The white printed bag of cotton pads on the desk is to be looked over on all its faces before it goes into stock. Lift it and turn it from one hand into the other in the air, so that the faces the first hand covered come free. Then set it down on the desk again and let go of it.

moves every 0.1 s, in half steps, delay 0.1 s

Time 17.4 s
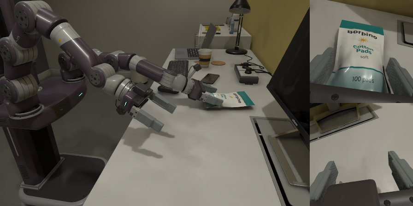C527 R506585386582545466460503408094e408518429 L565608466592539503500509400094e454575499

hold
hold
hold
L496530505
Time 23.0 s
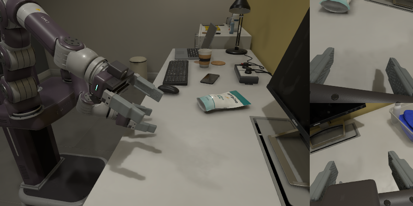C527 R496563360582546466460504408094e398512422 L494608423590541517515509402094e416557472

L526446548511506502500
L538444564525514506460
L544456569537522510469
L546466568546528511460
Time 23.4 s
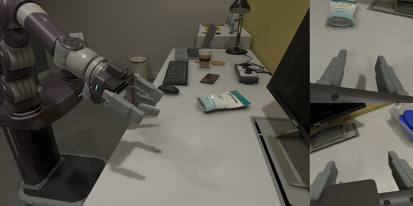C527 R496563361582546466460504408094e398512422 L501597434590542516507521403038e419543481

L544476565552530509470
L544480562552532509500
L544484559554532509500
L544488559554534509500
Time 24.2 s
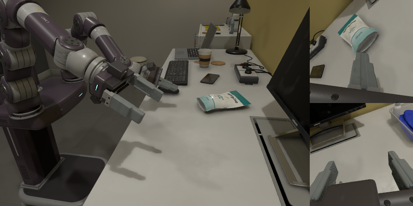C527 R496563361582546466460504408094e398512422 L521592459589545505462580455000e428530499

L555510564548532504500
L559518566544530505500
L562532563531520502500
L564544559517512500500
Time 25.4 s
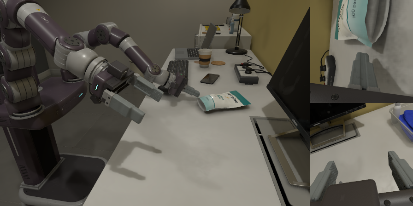C527 R496563361582546466460503408094e398512422 L546610477588548499452588501000e445543506

L490496460500504500500
L492496459500504500500
L497498460500504500500
L502498459500504500500
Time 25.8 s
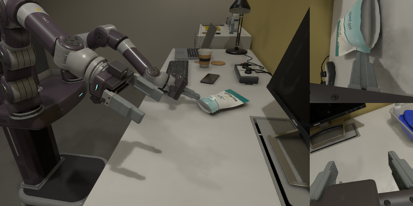C527 R496563360582546466460503408094e398512422 L544610468588548497452588502000e444546501

L504500465500504500500
L506498471499504498500
L506496478
L505498486
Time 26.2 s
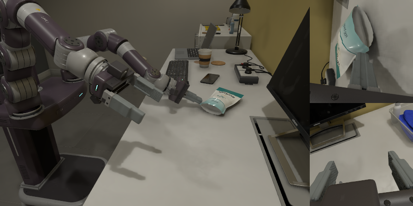C527 R496563360582546466460503408094e398512422 L546610460588547495453588503000e445550498

L501498494
hold
hold
hold
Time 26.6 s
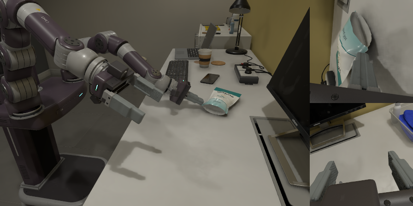C527 R496563360582546466460503408094e398512422 L546610458588547494453588503000e445550498

L494484515500502500515
L490468530500502500540
L498456551499508498539
L509454566498514494500
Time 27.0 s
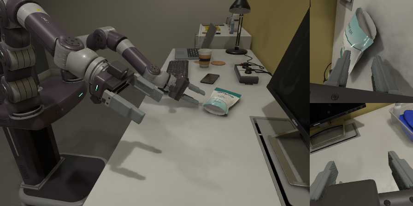C527 R496563360582546466460504408094e398512422 L545604464588547492454589505048e443543503

L521460572498522491500
L529470568498528491500e511484564
Re503504498 L529484558500526493500e512506559
L527490550498522494500e510522550
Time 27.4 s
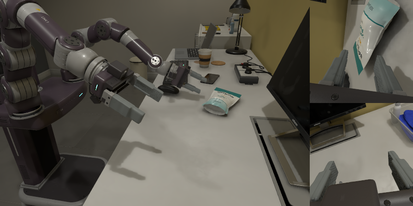C527 R496563361582546466460503408094e398513422 L551598478588541475461591511048e445539516

L526494545497520492500e518520544
L534504552498522491500
L540512557497524492500
L536528551498518497500
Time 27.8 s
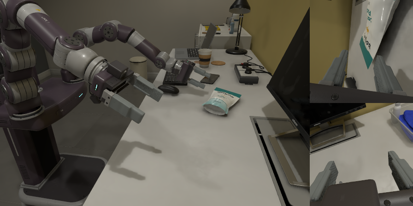C527 R496562361582546466460503408094e397513422 L559599489585536461468593515048e451544526

L526534538499510498500
L514526522
L508518514
L504508505
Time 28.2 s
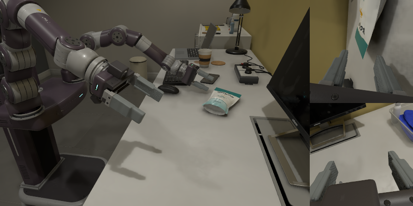C527 R496562361582546466460503408094e397513422 L563605495583535457469594516048e455550530

L500504503
hold
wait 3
L497498500
L499498498
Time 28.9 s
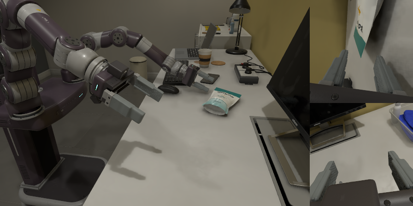C527 R496562361582546466460503408094e397513422 L563606495583535457469594516048e456550530

hold
hold
hold
L510504493
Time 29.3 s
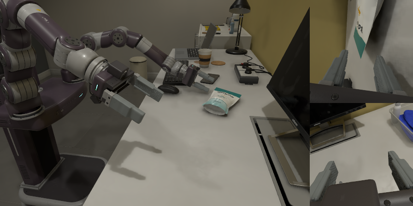C527 R496562361582546466460503408094e397513422 L563606495583535457469594516048e456550530

L526510485
L544512475
L551510472
L545506476
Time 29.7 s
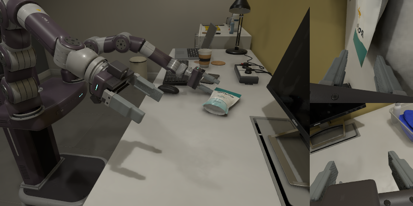C527 R496563361582546466460503408094e397513422 L572609490583535457468594516048e461561527

L534500485499500498500
L520496493
L509498496
L503496498
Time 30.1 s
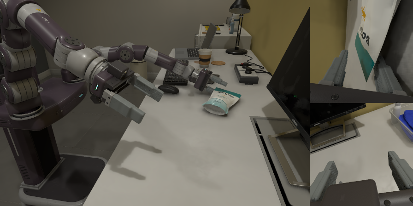C527 R496562361582546466460503408094e397513422 L577609487583535457469594516048e463571526

hold
hold
L497500502500500500460
L497500502500500500460
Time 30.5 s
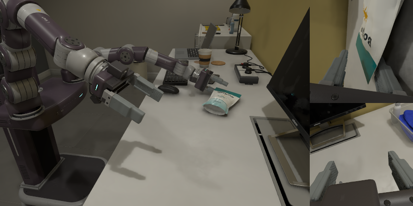C527 R496562361582546466460503408094e397513422 L578609487583535457469594516028e463572525

L497498502500500500472
hold
hold
hold
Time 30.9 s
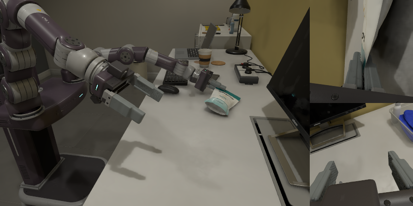C527 R496563361582546466460503408094e397513422 L578609487583535457469594516006e463572525

hold
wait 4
L491482502
L486464501
L478446497
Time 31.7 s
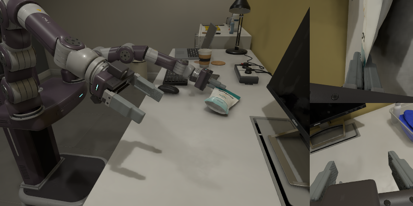C527 R496563361582546466460503408094e397513422 L577606487583535457469594516006e463567525

L470434493500500500500
L457420490503504498500
L449416486507508492500
L446420481514516485500
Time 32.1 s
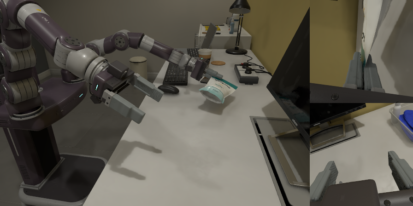C527 R496563361582546466460503408094e397513422 L569590484583534456473594520006e457549525

L445428476523526478500
L449440476530530473500
L455452476530530470500
L458458477528532467500
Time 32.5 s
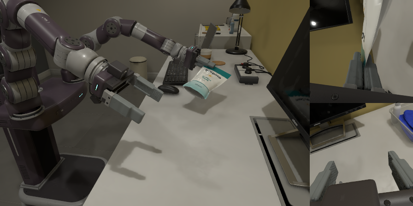C527 R496563361582546466460503408094e397513422 L559577479579528446497591542006e450536526

L458462477526532465500
L458464477527530462500e488476507
L458468477527530462500e489480506
L458468477526530461500e492486506
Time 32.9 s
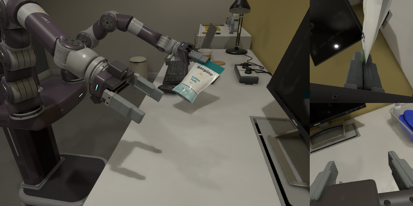C527 R496562361582546466460503408094e398512422 L550569474572520434531576557006e446531527

L459474478524530459500e492490506
L458474477523528458500e494492505
L458474477522526456500e494492502
L454476475519526456500e494494502
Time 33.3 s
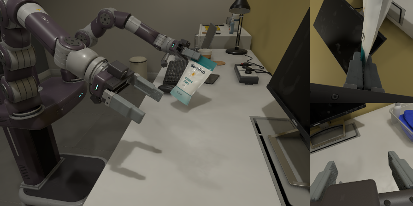C527 R496563361582546466460503408094e398512422 L541564469562512423564550559006e444528528

L451476474518526454500e496494501
L447478472518526454500e493492500
L444480472515524456500e490492497
L443484470511520462500e488490494
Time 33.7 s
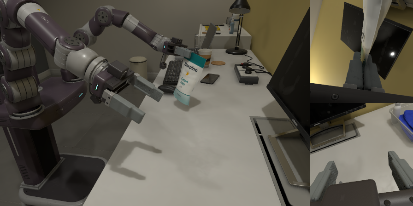C527 R496563361582546466460503408094e398512422 L531560463550504414585517550006e441526528

L444486472509514468500e485488494
L453490478506510481500e485488494
L466494485501506492500e489492496
L481496492e495496496
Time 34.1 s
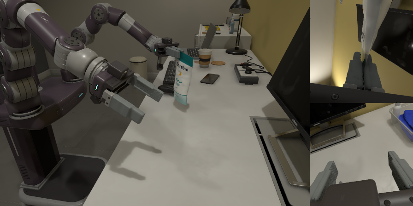C527 R496562361582546466460503408094e398512422 L521558458544501410590500544006e438523527

Le499500498
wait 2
L500498503
hold
L500498503
L500498503
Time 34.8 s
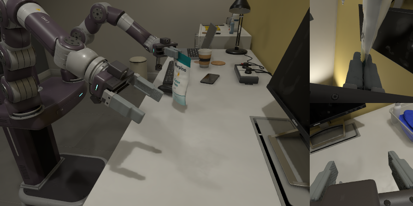C527 R496563361582546466460503408094e398512422 L521558457544501410590500544006e438523526

L500498503
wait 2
R504490529504494495500 L491492504505504486500
R509482558510488487500 L482488509511510472500
R512476583521478482500 L474488515516518461500
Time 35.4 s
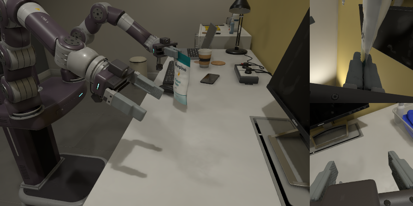C527 R497561366585544471464508407094e396511424 L519557458541500409591490541006e437522527

R516474598530466477500 L466490518520522450500
R516476601539460476500 L464492519520524443500
R513478598543458478500 L463494518517524442500
R511480594542456483500 L464496519512524443500
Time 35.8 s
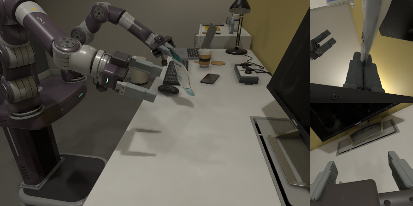C527 R501556387595532505493537408094e395511424 L512556462525500403584449521006e438522531

R508482594546454488500 L464496519511524442500
R505484594547452492500 L463496520508524441500
R504484589546452498500 L463496520506524441500
R503484588545452504500 L463498520504524439500
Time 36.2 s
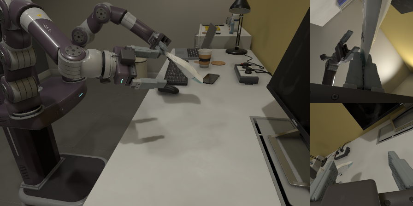C527 R502552407587518545523566428094e401515420 L504555466507499400556417505006e440523533

R503484588545452506500 L463500520503524440500
R503486590543452510500 L461498522498524441500
R503486590541452514500 L461498524496524441500
R502486593539452518500 L459498526492524439500
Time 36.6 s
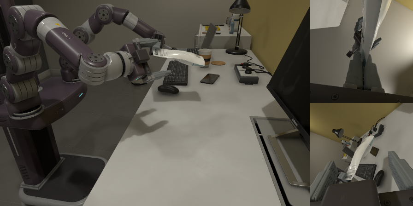C527 R503549425566505575535586463094e411522417 L496555470490500401514401499006e441525535

R504486595534454519500 L458498524491524442500
R508488591526462518500 L461498524490520447500
R511490582518472514500 L465498524490518457500
R512492563510484507500 L470498520492514469500
